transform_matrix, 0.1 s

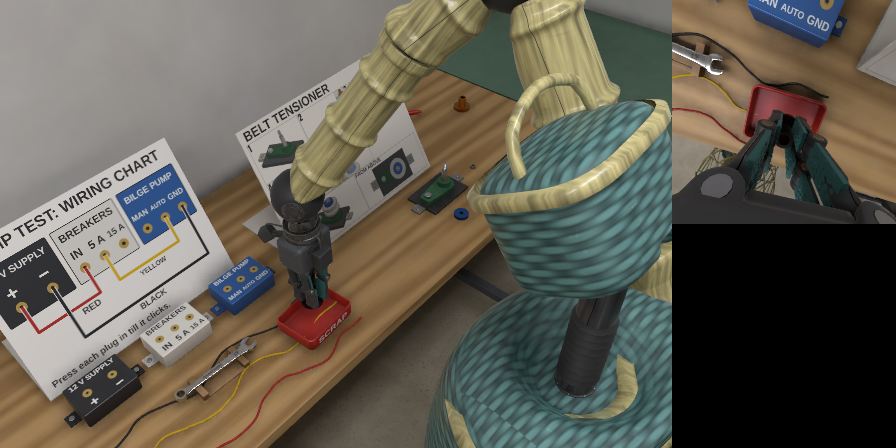R 562 2 937, 0 -1 -100, 20 -98 1, 16. Base. Camera -140 439 1874, 59 -42 -69, -63 -78 -6
matrix: 0.979 0.203 -0.004 0.562 0.203 -0.979 -0.009 0.002 -0.006 0.008 -1.000 0.937; gripper: 0.016
base: 0.000 0.000 0.000

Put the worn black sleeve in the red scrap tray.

matrix: 0.979 0.205 -0.002 0.563 0.205 -0.979 -0.004 0.001 -0.003 0.003 -1.000 0.930; gripper: 0.000
